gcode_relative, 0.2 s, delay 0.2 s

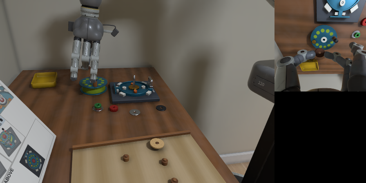R 591 -394 885, 14 1 -99, 16 99 3, 25, tips 0 -26 158, 30 100 173, 0 22 160, -30 101 173. Base. Camera 639 310 1143, -30 -84 -46, -95 32 5

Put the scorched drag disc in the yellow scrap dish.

G91 G1 X40.0 Y-20.8 Z-6.0 A-0.4 B-2.2 C-6.5 S10.2
